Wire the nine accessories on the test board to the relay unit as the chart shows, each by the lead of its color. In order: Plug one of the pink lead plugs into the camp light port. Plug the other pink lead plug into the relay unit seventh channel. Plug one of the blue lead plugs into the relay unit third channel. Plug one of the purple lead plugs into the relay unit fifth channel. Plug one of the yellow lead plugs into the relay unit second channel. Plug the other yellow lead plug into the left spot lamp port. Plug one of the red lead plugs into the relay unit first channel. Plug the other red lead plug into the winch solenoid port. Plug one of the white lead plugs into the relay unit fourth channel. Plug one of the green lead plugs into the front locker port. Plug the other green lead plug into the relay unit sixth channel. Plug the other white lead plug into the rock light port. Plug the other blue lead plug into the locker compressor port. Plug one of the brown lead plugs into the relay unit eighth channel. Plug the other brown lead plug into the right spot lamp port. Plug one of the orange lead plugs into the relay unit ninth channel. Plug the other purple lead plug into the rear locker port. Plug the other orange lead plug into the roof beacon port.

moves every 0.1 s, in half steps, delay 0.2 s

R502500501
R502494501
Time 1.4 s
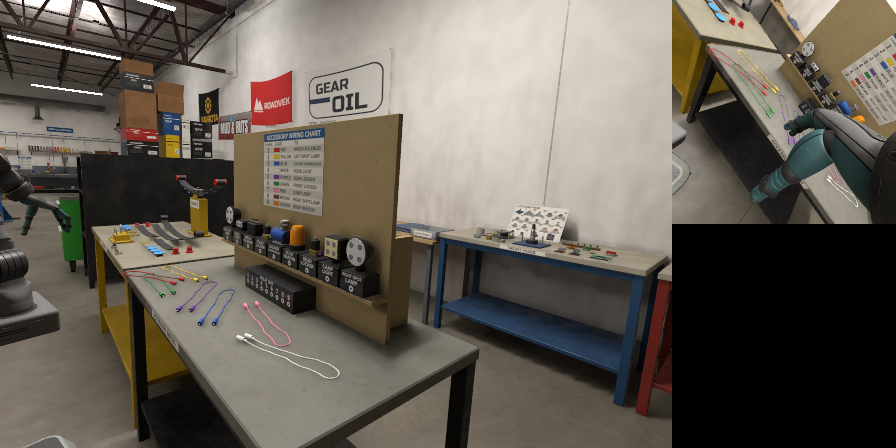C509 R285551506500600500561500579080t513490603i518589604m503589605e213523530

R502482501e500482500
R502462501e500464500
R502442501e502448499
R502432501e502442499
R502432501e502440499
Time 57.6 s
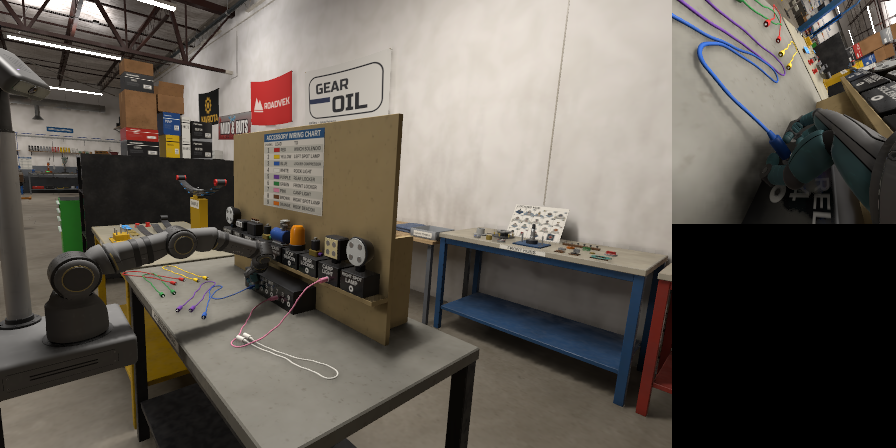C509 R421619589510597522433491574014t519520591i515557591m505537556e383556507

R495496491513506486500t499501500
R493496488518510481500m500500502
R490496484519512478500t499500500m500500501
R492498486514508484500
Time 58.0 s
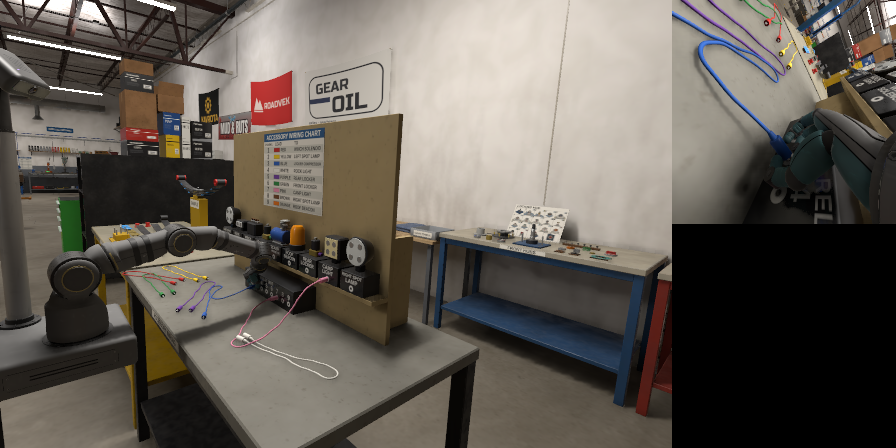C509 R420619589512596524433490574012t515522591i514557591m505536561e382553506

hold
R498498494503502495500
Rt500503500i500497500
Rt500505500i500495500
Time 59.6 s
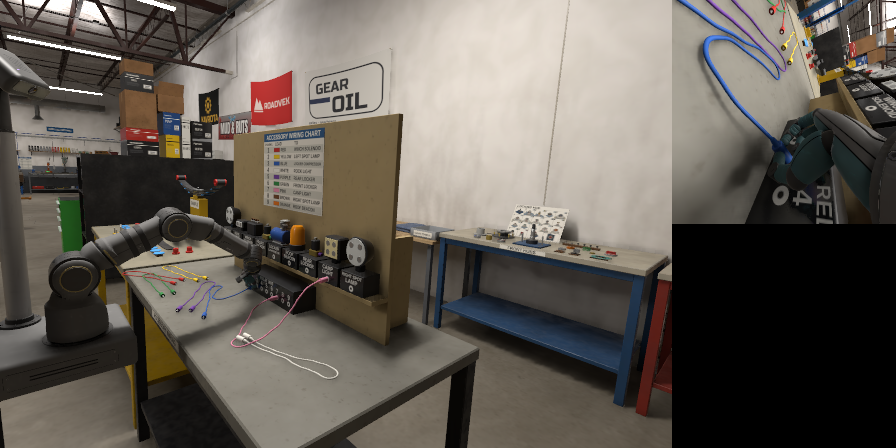C509 R419619587523592531436490576003t514527590i516550591m505537559e381542502

R513498509
R515500508
R517500510m500500498
R519500507
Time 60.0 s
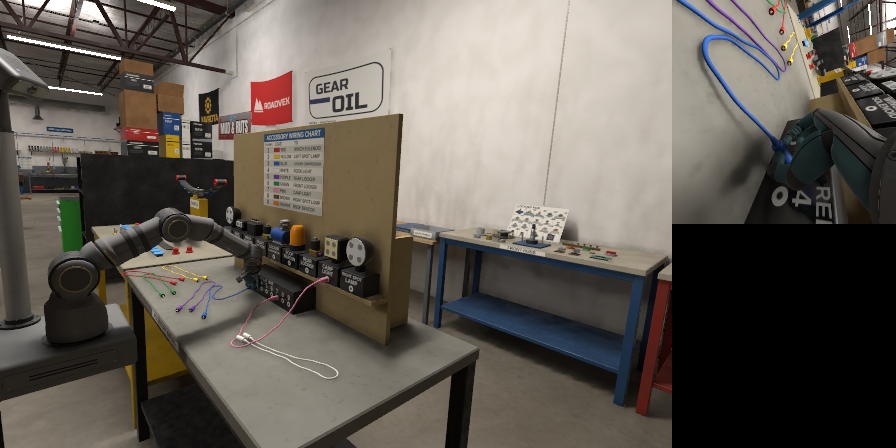C509 R419618588523592531436490576003t516527590i515550592m505537556e381543502

R519500509
Rm500501498
hold
hold
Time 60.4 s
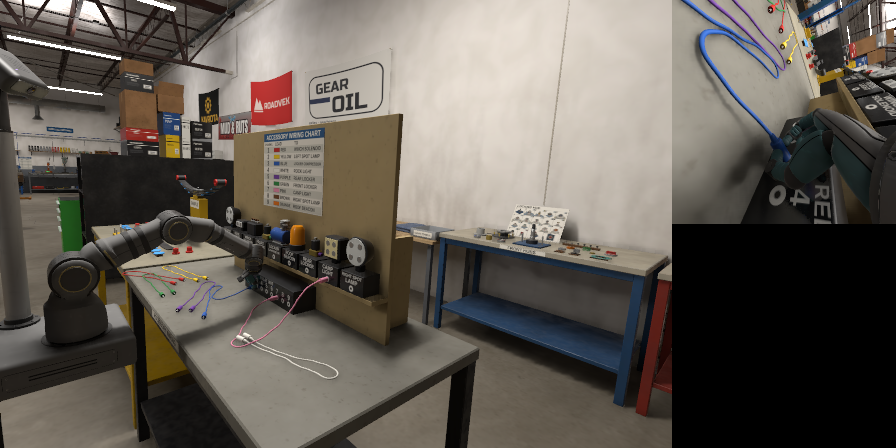C509 R420618589523592531436490576003t519527590i515550592m505537554e382545503

hold
R519496501
R522494498t497518490i504482488
R525494500
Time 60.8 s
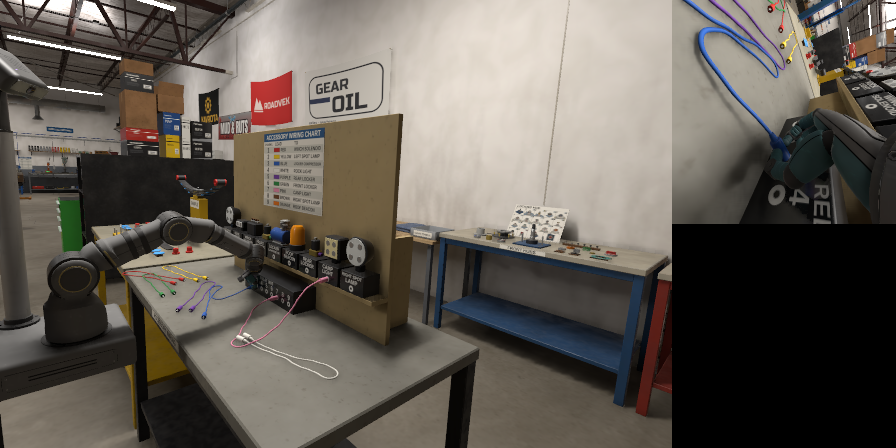C509 R420618589523592531436490576003t519527590i515550592m505538553e382545503

R523496500
Ri504481486
hold
hold
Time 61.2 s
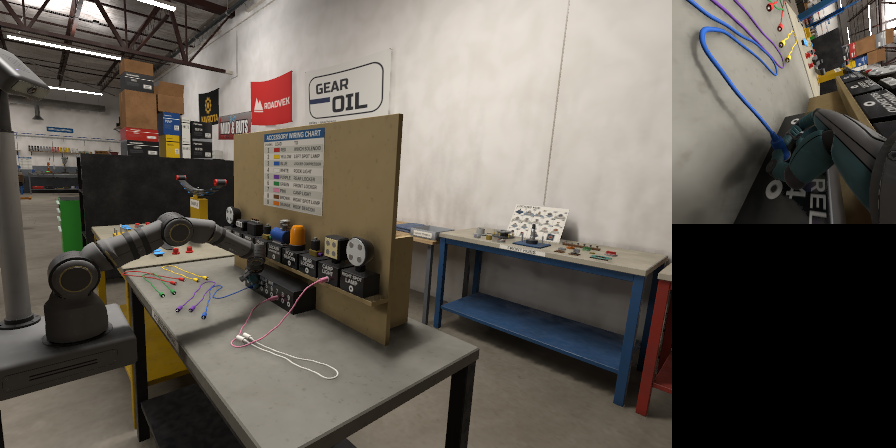C509 R422618589522592531436490576003t518528590i515550592m505538553e382546503

hold
R514498496
R509498494t499513493i503484490
Rt499505498i501494497
Rt500499500i501500500
Rt500498500i500501500
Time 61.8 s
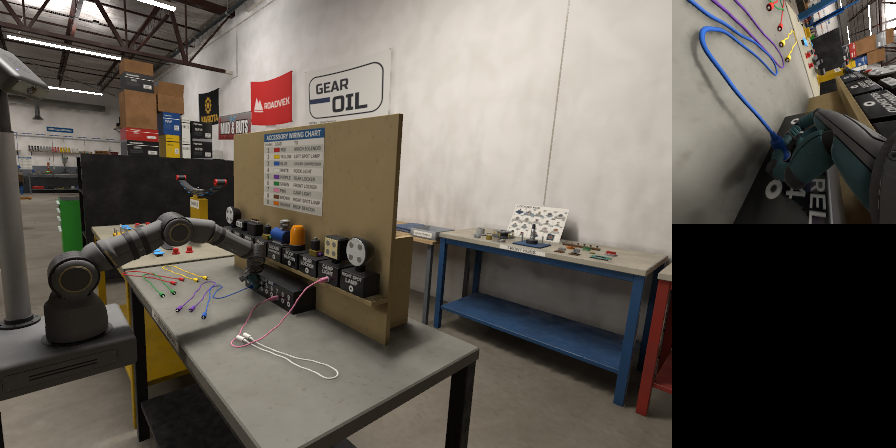C509 R422618589523592531436490576003t518528590i515550592m505538553e382546503

R507498494t501497500i500501499
Rt500496500i499501499
Rt499494500i499505499m500500502
Rt498494501i499506499
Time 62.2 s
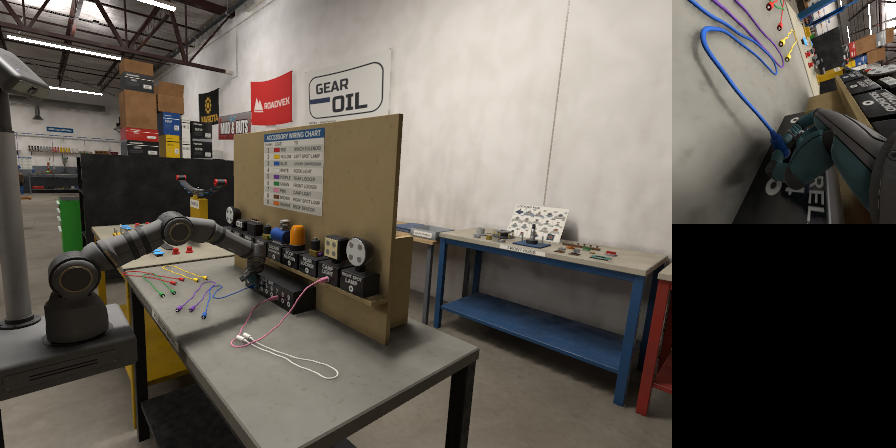C509 R422618589523592531436490576006t518526590i515554593m505538553e382545503

Rt497496501i499505499m500499507
R502500499i499502499
Ri500499500m500498508
Rt499500500m500500507
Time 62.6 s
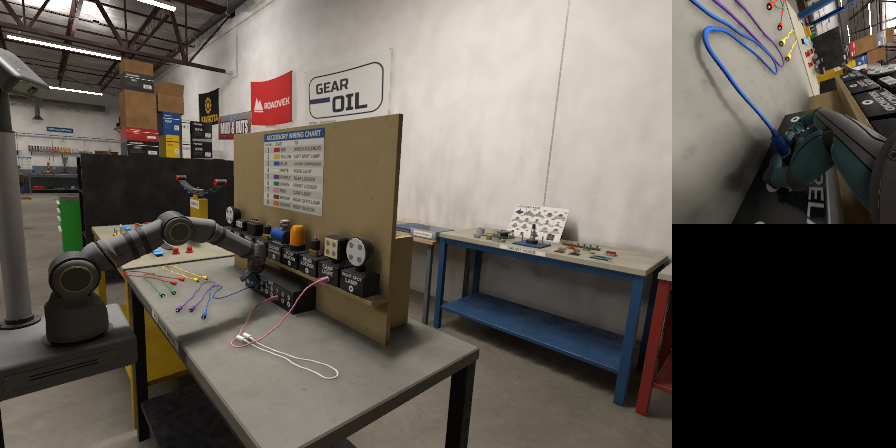C509 R423618588523592531436490576015t516521591i514560592m505537557e382545503

Rm500501507
Rm500503506
hold
Rm500502502
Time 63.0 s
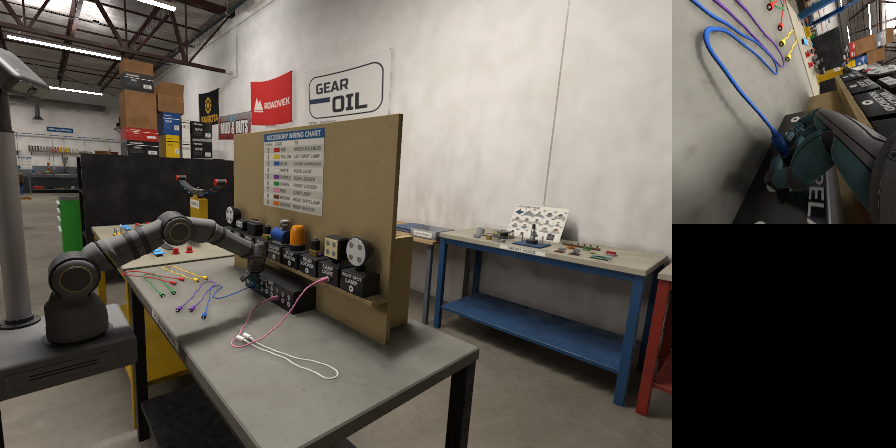C509 R423618588523592531436490576014t515520591i514558592m505536565e382545503

Rm500502501
R500496500m500502500
R491476490
R477454477m500501500
R451436455500502500500e463404462
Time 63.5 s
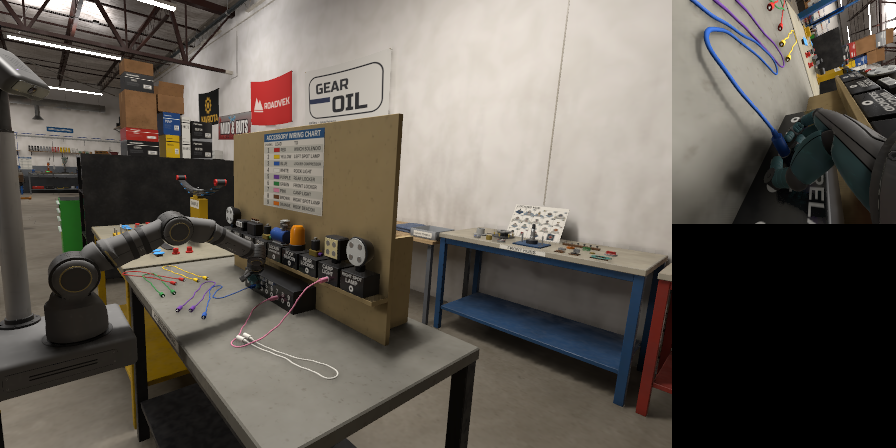C509 R423618588523592532436490576015t514521591i514558592m505538566e382545503

R427430437498508501500m500499498
R416442435492526500500
R420458443485546500500m500499498
R430476457480564501500m500499498
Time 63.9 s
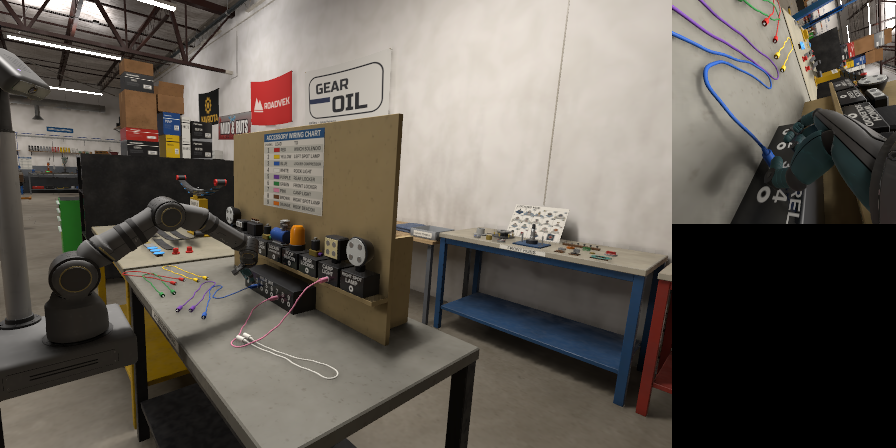C509 R416609583524592531438490578015t514521591i514558592m505538566e379534498

R444490467477574500500m500499498
R453496473477580500500
R457500478477580498500
R459498478479582497500
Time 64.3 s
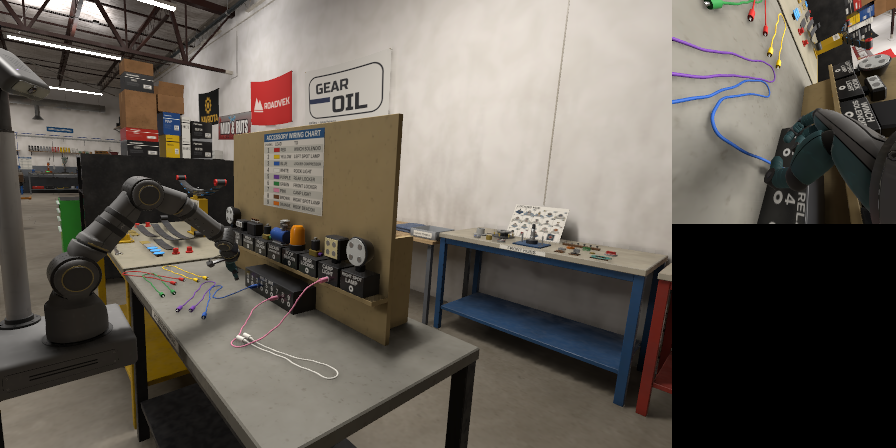C509 R406606575531594513464499593014t514521591i514558592m505537563e366519493

R458498476481582497500
R455496473484584496500
R454494467488584493500e333526551
R450492462490584492500e328542546
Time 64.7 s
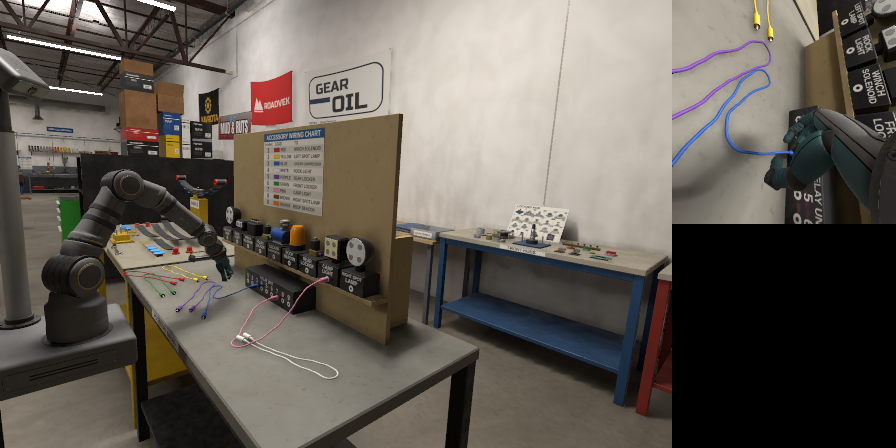C509 R398607570531594486510512599014t514521591i514558592m505537563e344515499

R449490456491586490500
R445488449495586489500
R441490443496586486500
R437492436500584485500
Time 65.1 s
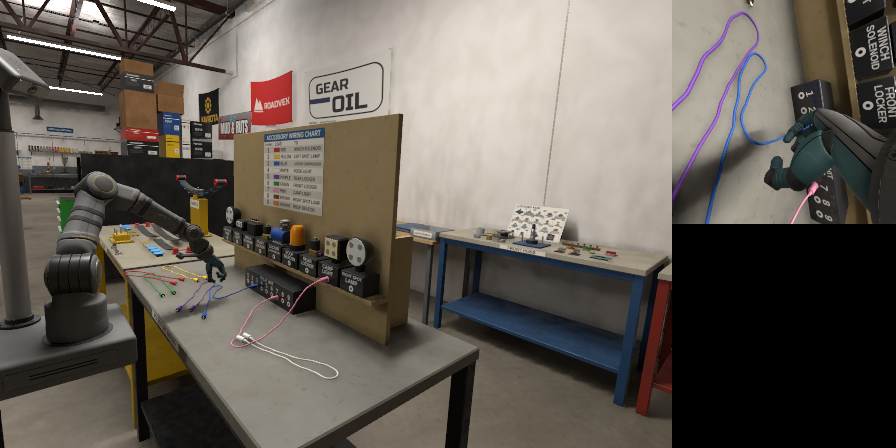C509 R392607564524592471546516587014t514521591i514558592m505537563e326519504

R434494431502584483500
R431496427504584482500
R430498424504584482500
R431502421504584484500
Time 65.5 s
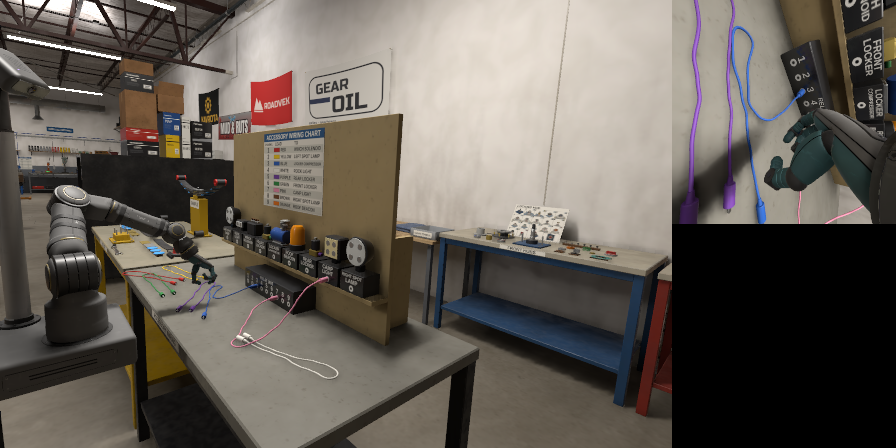C509 R382606554516591462579511560014t514521591i514558592m505537563e305530504

R434508424502580485500
R446526436501566489500
R460540453500548492500
R478538471498530494500
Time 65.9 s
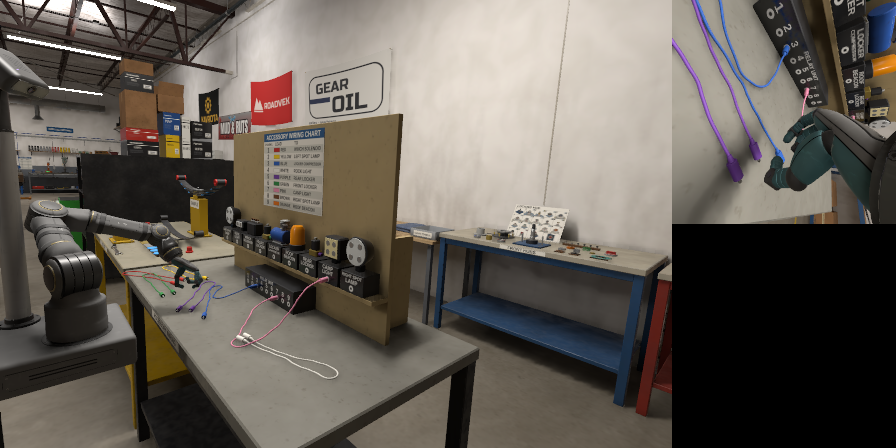C509 R372607543506591460597503523014t514521591i514558592m505537563e291541500

hold
hold
R499504498
hold
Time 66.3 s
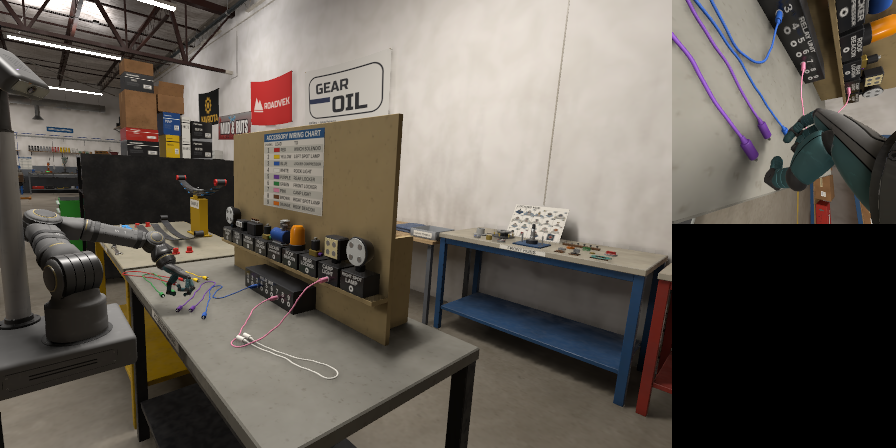C509 R368612538503591459600500506014t514521591i514558592m505537563e287547499

hold
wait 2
R502520501501498502500e497514505
R502542506501496502500
R502556506
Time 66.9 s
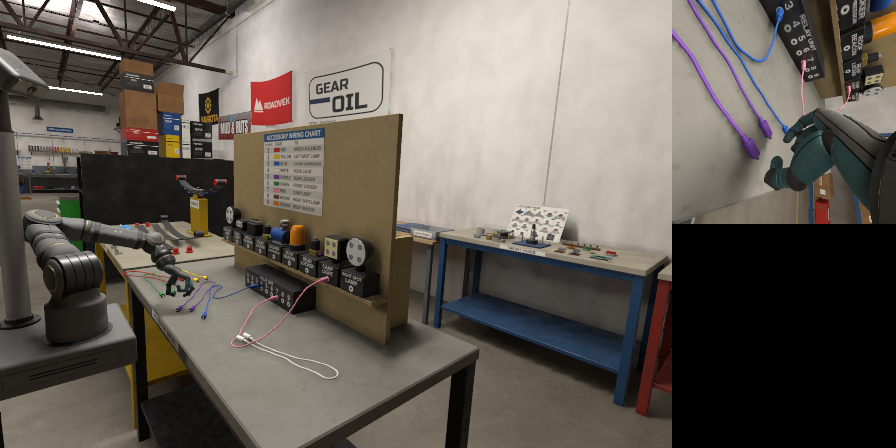C509 R367612538503591459600500506014t514521591i514558592m505537563e287547500

R502556506500496500500
R503550503
R502544501
R502530499
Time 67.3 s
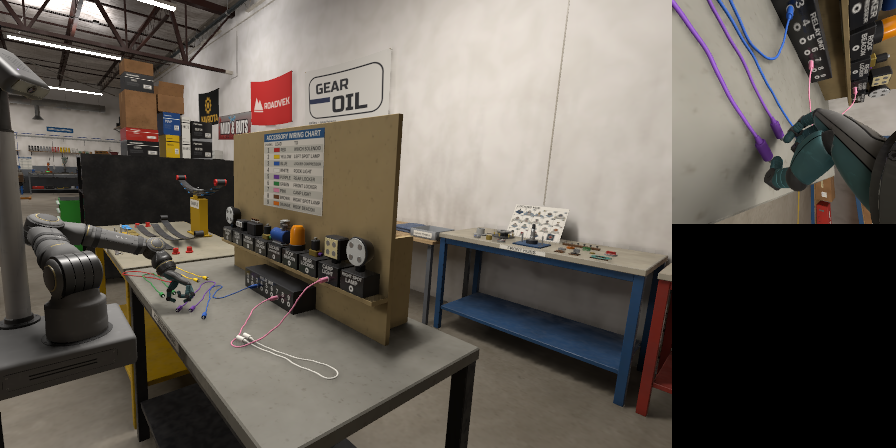C509 R367619539503591459600500507014t514521591i514558592m505537563e287551501

hold
hold
R502502499t500503500i500497500
Rt500505500i500495500
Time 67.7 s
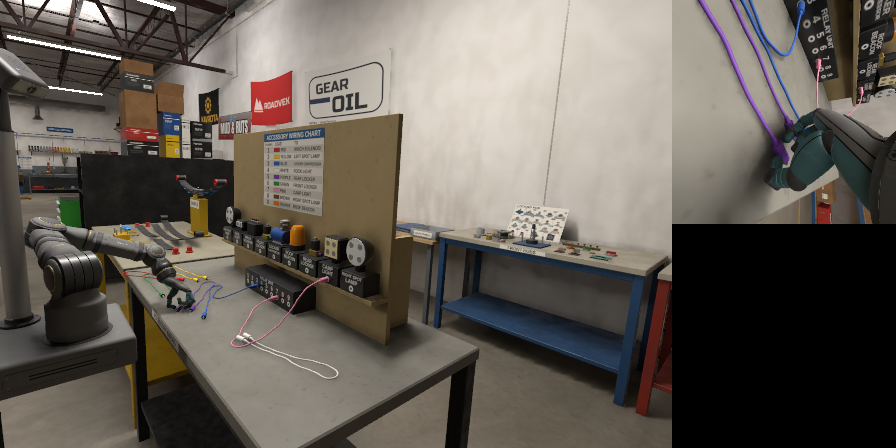C509 R367624539503591459600500508014t514521591i514558592m505537563e287553503

Ri500495500
Ri500495500
Rt500502500i501495500
Ri501495500
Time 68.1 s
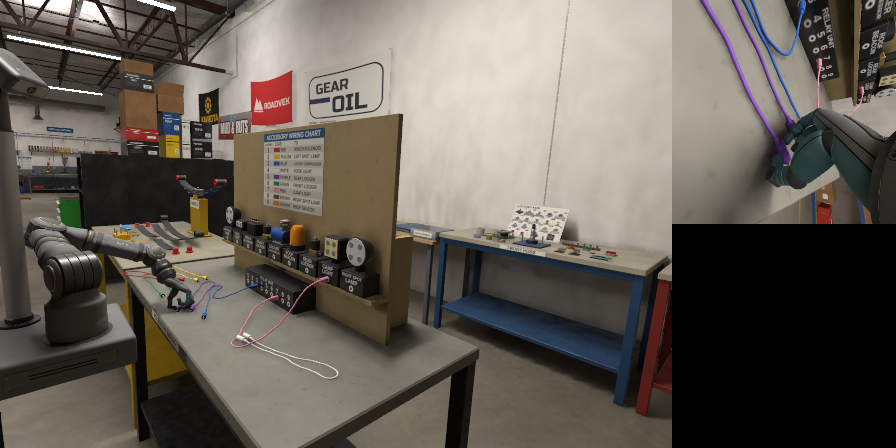C509 R367624539503591459600500508008t515524591i515554592m505537563e287553503

Rt500502500i501495500
Rt500501498i500497498m500500499
Rt501507496i501492495m500500497
Rt502513493i503488492
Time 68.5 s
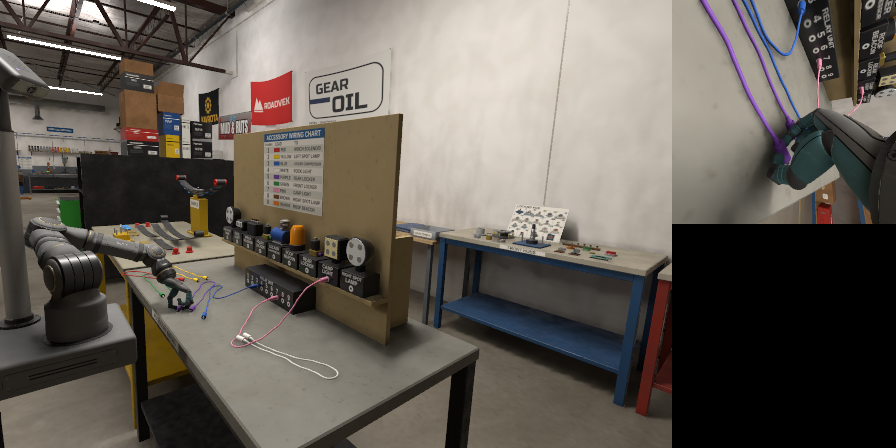C509 R367624539503591459600500508005t514526591i515550592m505537563e287553503

Rt502514493i503488492m500500497
Rt502515493i503486492m500500497
hold
Rm500500497
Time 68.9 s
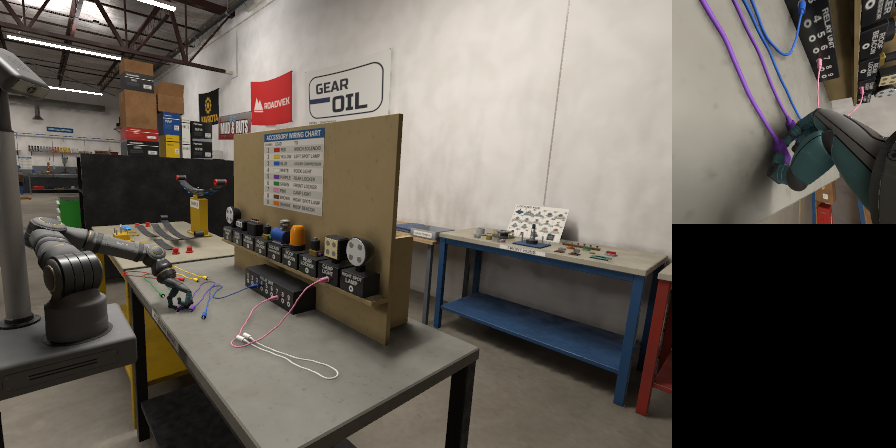C509 R367624539503591459600500508004t515526590i515549591m505537560e287553503

Rt501515492
hold
Ri503486491m500500498
R502496499t501516491i503485490m500500498
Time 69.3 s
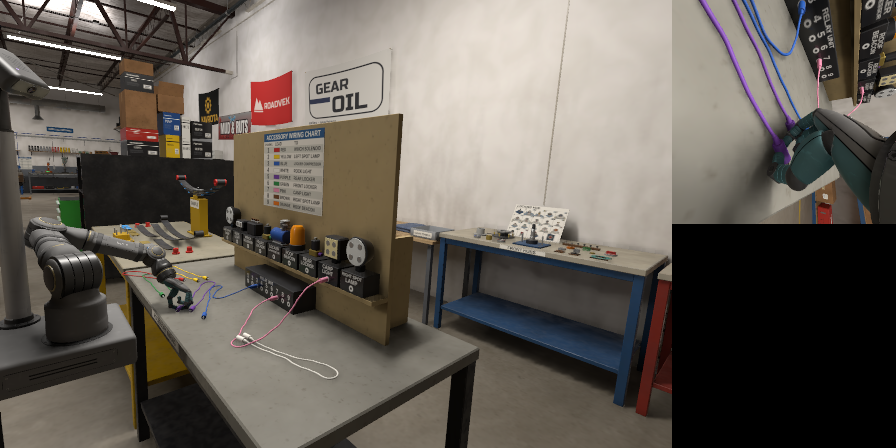C509 R367624539503591459600500508004t515526590i515549592m505537556e287553503

R502476499
R502452499m500501498
R504418499500498500500
R507398502501494502500
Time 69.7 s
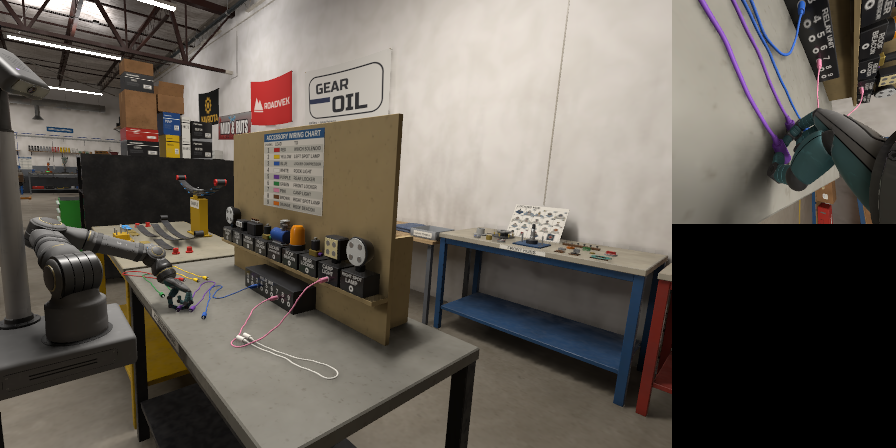C509 R367624539503591459600500508004t515527590i516549592m505537554e287553503

R518402514501476504500
R531422525500458506500
R544452534500442508500e528440490
R550476540501434510500e539438498
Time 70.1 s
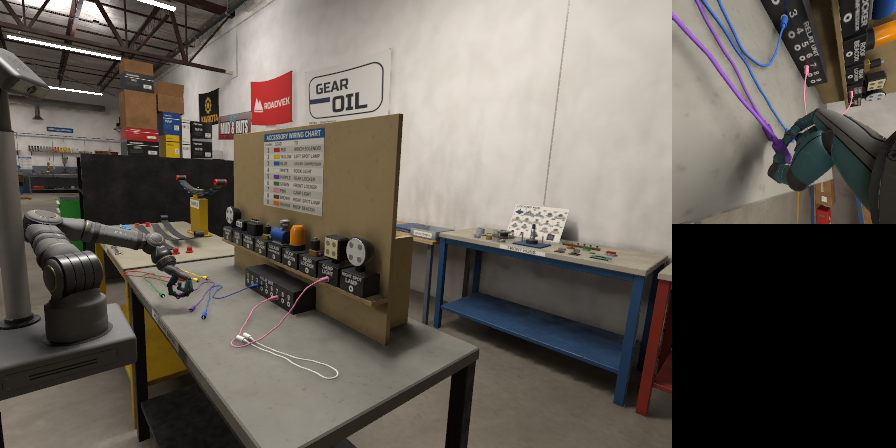C509 R368611540504591460599501511004t515527590i516549592m505538553e287546499

R553492542501430510500
R553500544501428510500
R555502543501428510500
R555504543503428510500
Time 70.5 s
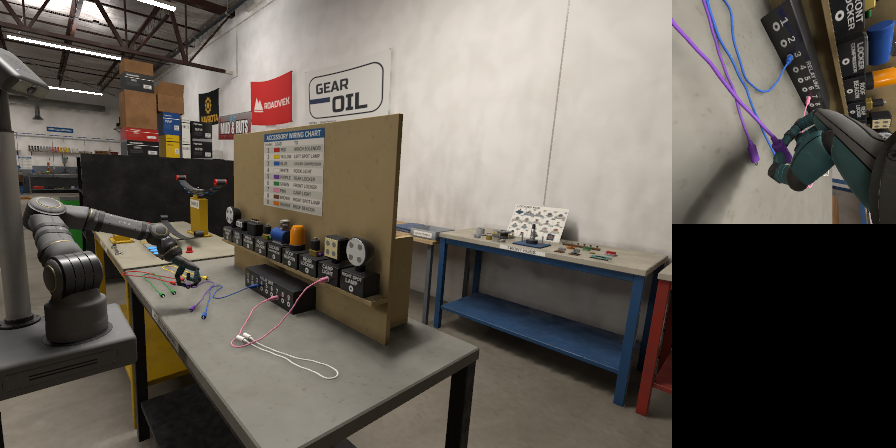C509 R374605545511592462591506541004t514527590i516549592m505538553e292537499

R555504543503428512500
R555504541503428512500
R555502541503428512500
R554500539505428511500
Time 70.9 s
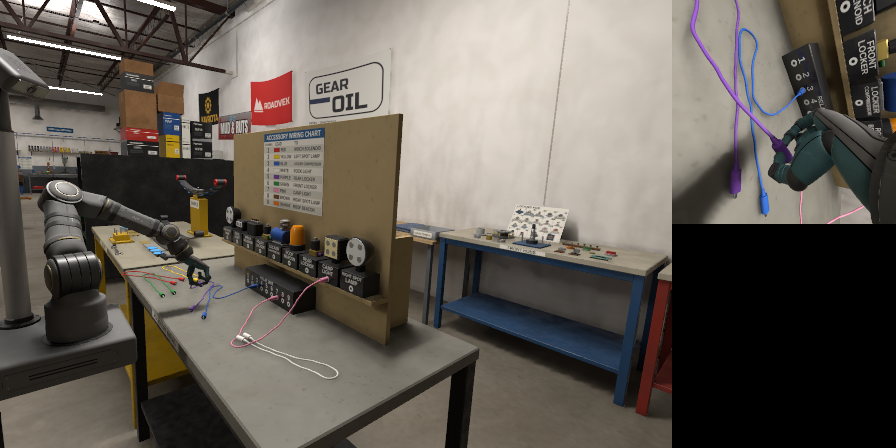C509 R382606552519593467570511571003t514527590i516549592m505538553e305525499

R553498537505428509500t503515492
R552496534506428509500
R551494530510428506500
R550494524512428505500
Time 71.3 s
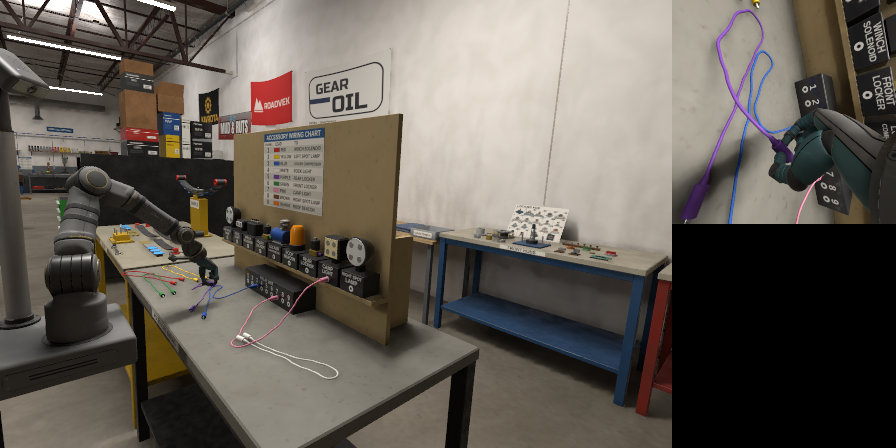C509 R390608558524594475539514591003t514528590i516549592m505538553e328514498

R548494516514428505500e619502458
R543496507516428504500
R539498498519428501500
R536502488523430500500
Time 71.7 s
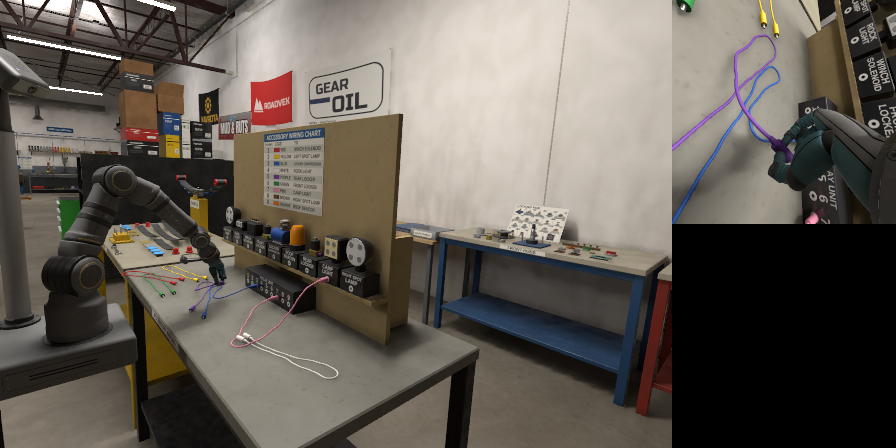C509 R397608562528595488503512599003t515527590i516549592m505538553e349512492

R534506479527430499500i503485490
R536508474528432497500
R547522481528436497500
R561534496526442495500
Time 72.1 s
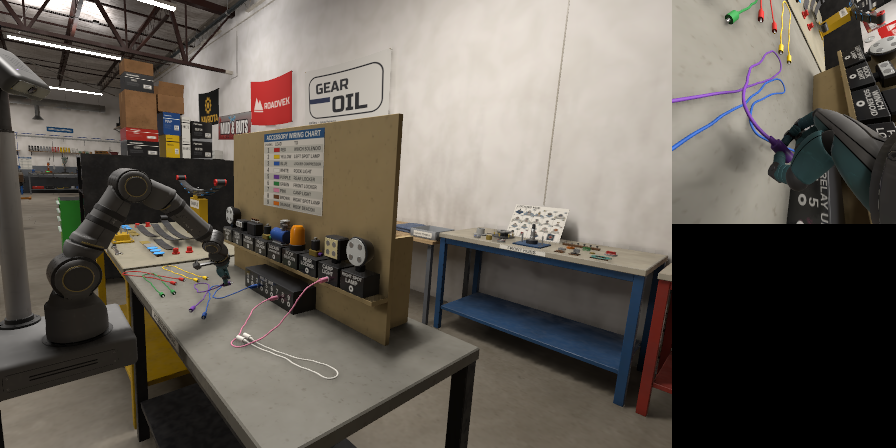C509 R403608562528596507468503595003t515527590i516548592m505538553e361514487

R566546513520456497500
R563548525
R545536521
hold
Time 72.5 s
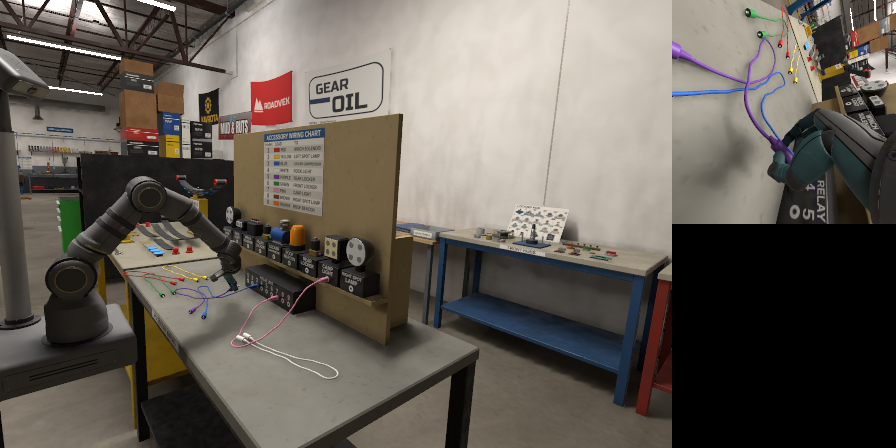C509 R410612562525593527441492580003t515527590i515548592m505538553e374521486

R512508505
hold
hold
hold
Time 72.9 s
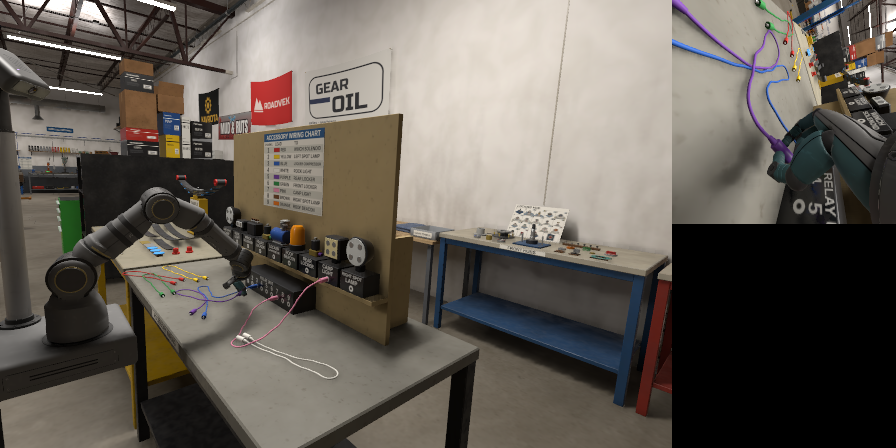C509 R416617564523592531436490576003t515527590i515548592m505538553e379527488

R500500500
hold
hold
R498498501
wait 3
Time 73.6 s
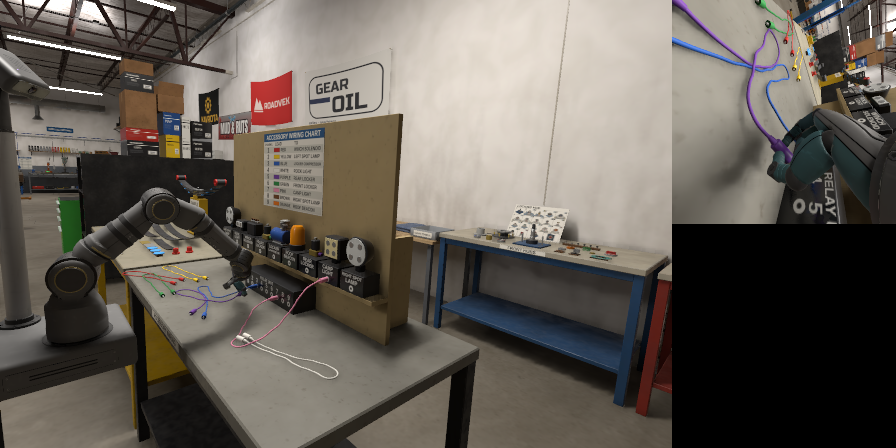C509 R416617565523592531436490577003t515527590i515549592m505538553e379527488

hold
R499500498 B501500500
R495500495 B503500500
R489500490 B507500500
R484500486 B511500500
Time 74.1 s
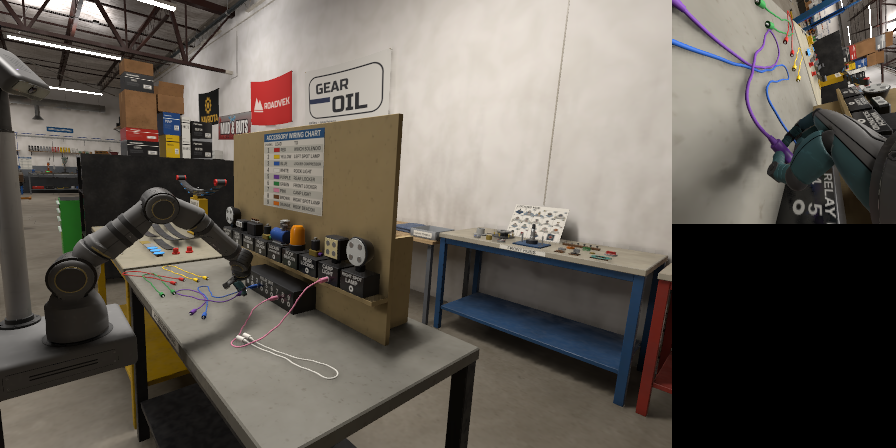C509 R415617565524592531436490577003t515527590i515549592m505538553e379527488

R478500481 B513500500
R475500478 B514500500
R473498476 B513500500
R473498478 B512500500
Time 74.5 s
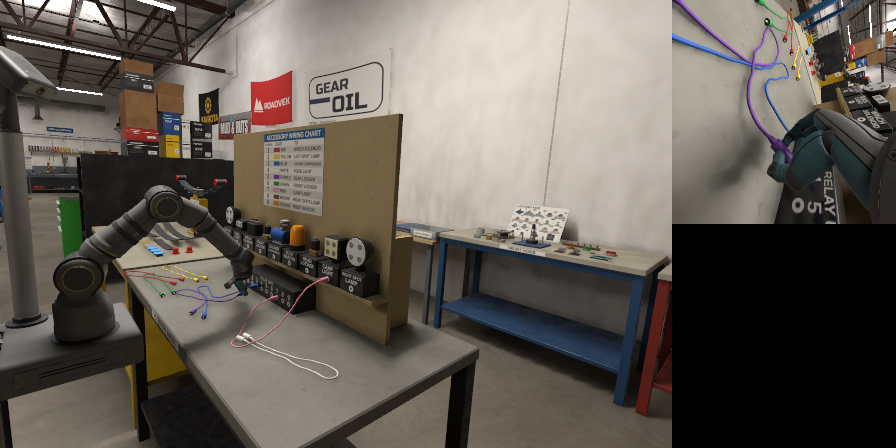C509 R416617566524592531437490577003t516527590i515549592m505538553e381526489

R479500483 B509500500
R486498487 B506500500
R492500492
hold
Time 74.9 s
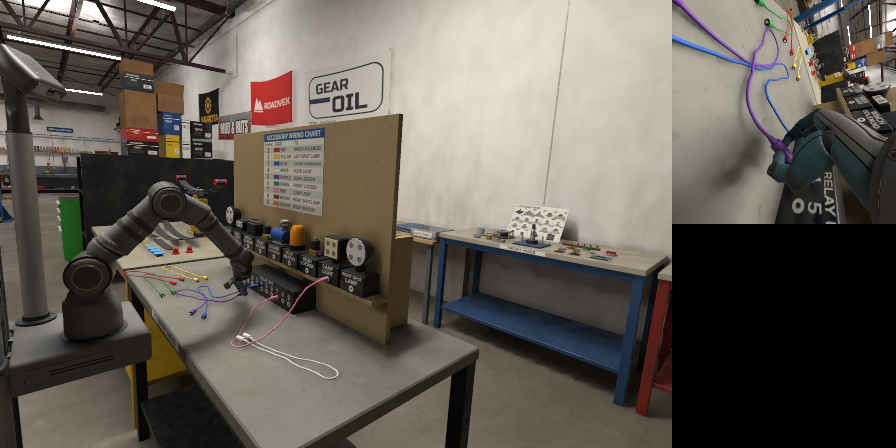C509 R416617565524592531437490577003t516527590i515549592m505538553e383523490

hold
hold
hold
R515504502495494505500
R533508506489486511500
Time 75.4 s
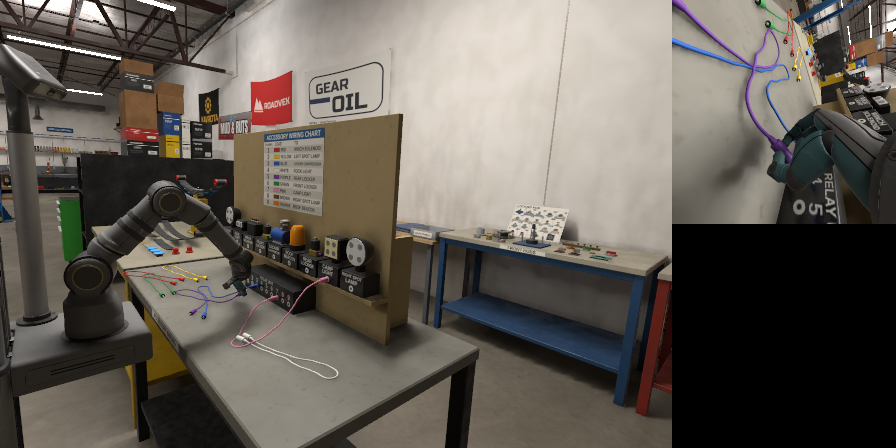C509 R415617565524592531436490577003t516527590i515549592m505538553e383522490

R551514511484480517500
R564518516480476518500
R566516522483482515500
R563512527488488509500
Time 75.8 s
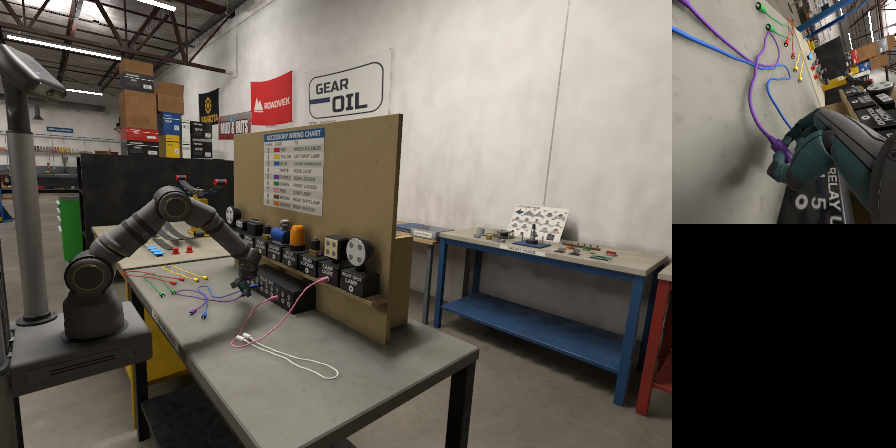C509 R420618566517595528432490573003t516527590i515548592m505538553e386526493

R545506523493494504500
hold
hold
hold
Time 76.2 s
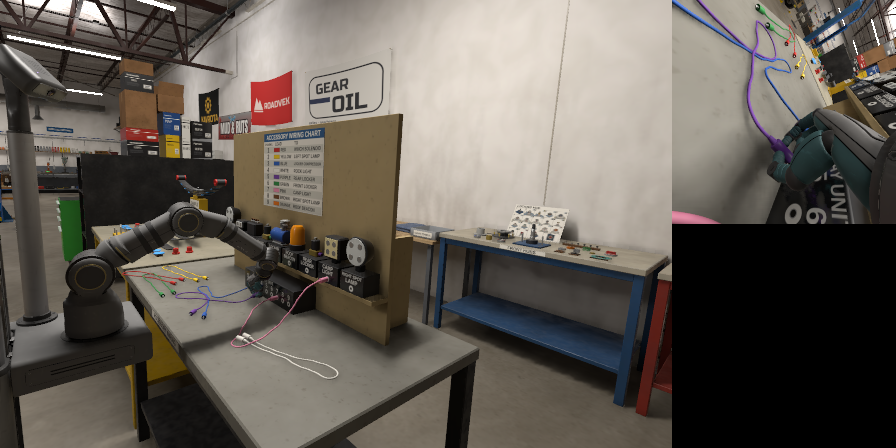C509 R428620570510597523428491568003t516527590i515548592m505538553e392537499

hold
hold
Rt501515493i504484489
hold
hold
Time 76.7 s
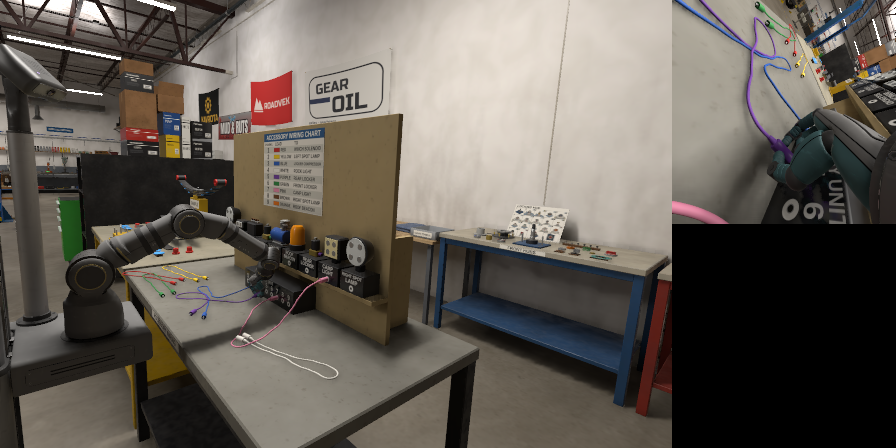C509 R429620570510597522427492568003t516527590i515548592m505538553e392539500

hold
hold
hold
hold
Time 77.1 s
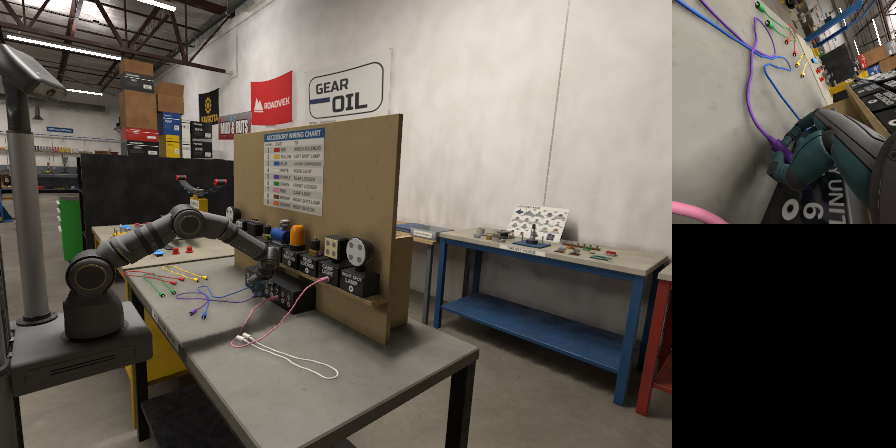C509 R429620570510597522427492568003t516527590i515548592m505538553e392539500

R505500505
R511502511
R517502516
R519502516
R518498514
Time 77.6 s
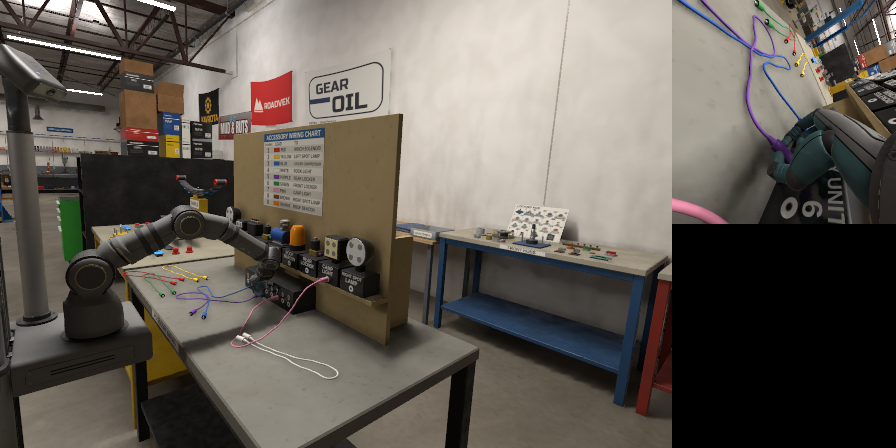C509 R430620571510597522427492568003t516527590i515548592m505538553e393541501

R515496510
R515492508
R515492508
R515492510
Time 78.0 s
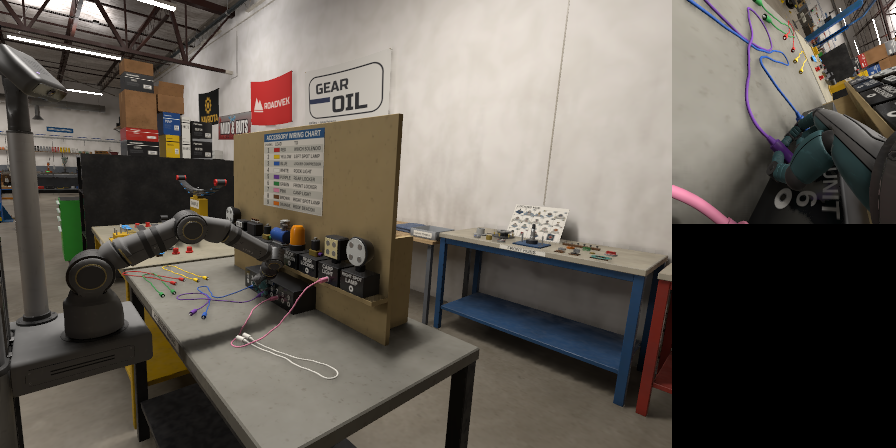C509 R432620573510597522427492568003t516527590i515548591m505538553e393543502

R517492510
R519494509
R522496511
Rt497515491i503485490
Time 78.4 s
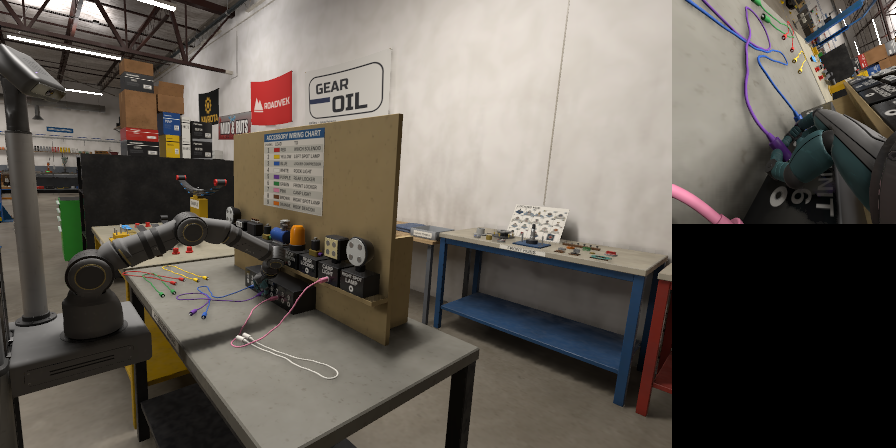C509 R432620574509597522427492568003t519527590i515548591m505538553e394545503

hold
hold
hold
hold
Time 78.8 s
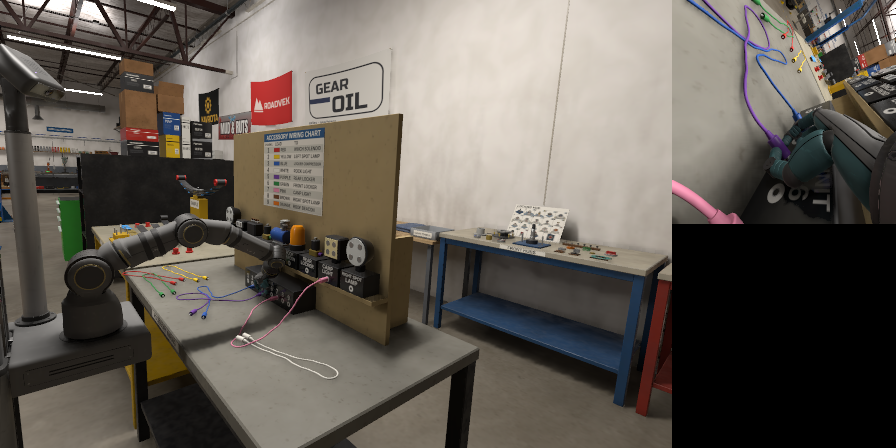C509 R433620574509597522427492568002t521528590i516548591m505538553e394547503

R507498502t496516491i503484489
R499500498t498512493i502487492
R497500497t499504498i501495498
Rt500499500i501500500
Rt500499500i500501500
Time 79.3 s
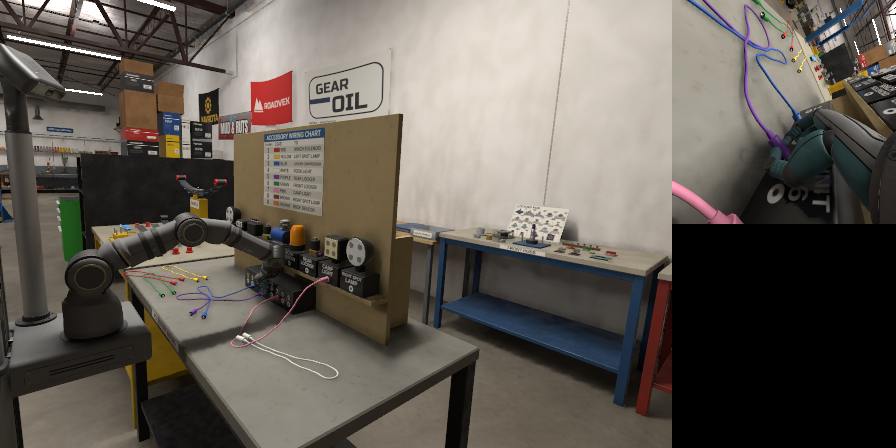C509 R433619574510597522427492568002t521528590i515548591m505538553e394546503

Rt500498500i500502500
Rt500498500i500502500
Rt498494500i499507500m500500501
Rt496494501i499507500m500499505
